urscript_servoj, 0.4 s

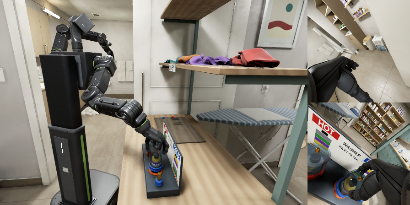R joints -57 11 106 65 75 -66 -43, -263 -650 133, 0 0 -100, 31 -95 0, 51, tips 13 11 105, 20 75 107, 6 73 105, -9 35 47, -18 35 43. L joints 146 23 -116 107 103 -68 77, 472 32 493, 0 0 -100, -100 0 0, 81, tips 13 10 103, 18 -89 104, 3 -90 105, -11 -90 102, -24 -88 86. Torso joints 803. Base. Camera -781 -802 493, 92 29 -27, 31 -95 2
servoj([-0.9890, 0.1876, 1.8533, 1.1367, 1.3150, -1.1461, -0.7486]) # right
rq_move(94) # right
set_thumb([0.013, 0.011, 0.105]) # right
set_index([0.020, 0.075, 0.107]) # right
set_middle([0.006, 0.073, 0.105]) # right
set_ring([-0.009, 0.035, 0.047]) # right
set_little([-0.018, 0.035, 0.043]) # right
servoj([2.5527, 0.3979, -2.0267, 1.8632, 1.7939, -1.1874, 1.3508]) # left
rq_move(0) # left
set_thumb([0.013, 0.010, 0.103]) # left
set_index([0.018, -0.089, 0.104]) # left
set_middle([0.003, -0.090, 0.105]) # left
set_ring([-0.011, -0.090, 0.102]) # left
set_little([-0.024, -0.088, 0.086]) # left
set_torso([0.803])
set_base([0.000, 0.000, 0.0000])

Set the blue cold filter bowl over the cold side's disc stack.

servoj([-0.8808, 0.1396, 1.8957, 1.3192, 0.9774, -1.1132, -0.3004]) # right
rq_move(141) # right
set_thumb([0.012, 0.030, 0.102]) # right
set_index([0.020, 0.074, 0.108]) # right
set_middle([0.005, 0.057, 0.102]) # right
servoj([2.5525, 0.3972, -2.0265, 1.8617, 1.7945, -1.1878, 1.3500]) # left
set_base([0.000, 0.000, -0.0002])
